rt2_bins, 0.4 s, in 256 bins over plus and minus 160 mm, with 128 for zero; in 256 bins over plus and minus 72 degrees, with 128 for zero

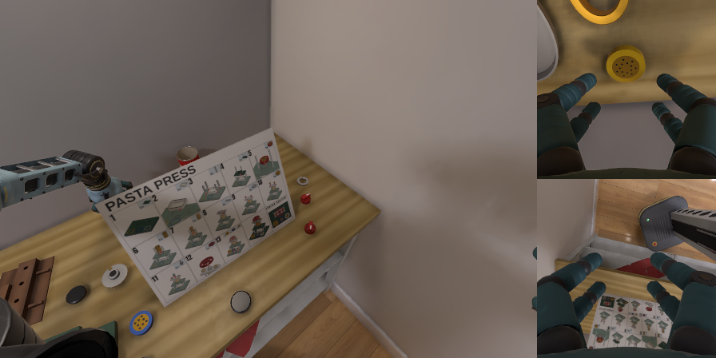R 301 -237 425, 0 -1 -100, -93 36 0, 50, tips 19 -33 131, 19 33 131, -19 32 131, -19 -33 131. L 447 637 60, 18 22 -96, -75 66 1, 62, tips 19 39 131, 19 -39 131, -19 -39 131, -19 39 131. Base. Head 17 46. Camera 131 25 668, 66 20 -72, 29 -96 0

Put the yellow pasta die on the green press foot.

0 128 128 128 128 128 128 141 128 128 128 128 128 128 128 128 128 128 128 128 128 128 127 128 128 129 112 128 128 128 128 128 128 128 128 128 128 128 128 128 128 128 128 128
